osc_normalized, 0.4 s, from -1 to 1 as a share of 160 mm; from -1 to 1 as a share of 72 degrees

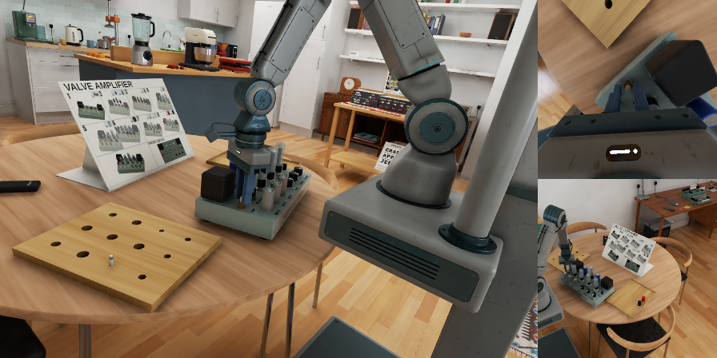R 351 254 821, 0 0 -100, 95 -31 0, 21. Base. Camera -99 772 1128, 56 -75 -35, -77 -63 13

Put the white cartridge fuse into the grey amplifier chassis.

[-0.001, -0.002, 0.053, 0.000, 0.000, -0.003, 0.61, 0.000, 0.000, 0.000]
